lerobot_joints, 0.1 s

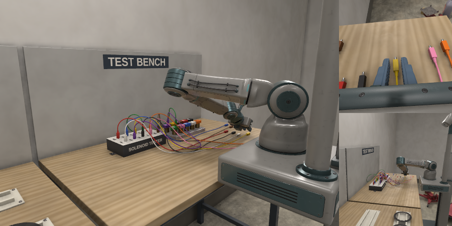R joints -26 81 -66 131 -34 -15 -54, 366 -366 40, -2 -83 -56, -100 2 0, 21. Torso joints 560. Base. Camera -201 786 377, 70 -69 -20, -70 -71 -1
{"j1.pos": -25.8, "j2.pos": 80.6, "j3.pos": -65.6, "j4.pos": 130.7, "j5.pos": -33.8, "j6.pos": -15.3, "j7.pos": -54.3, "grip.pos": 19, "t1.pos": 559.7, "forward.pos": 0.0, "left.pos": 0.0, "turn_left.pos": 0.0}

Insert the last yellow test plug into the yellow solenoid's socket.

{"j1.pos": -24.8, "j2.pos": 83.8, "j3.pos": -64.4, "j4.pos": 129.2, "j5.pos": -31.9, "j6.pos": -16.5, "j7.pos": -53.5, "grip.pos": 19, "t1.pos": 559.8, "forward.pos": 0.1, "left.pos": 0.0, "turn_left.pos": 0.0}
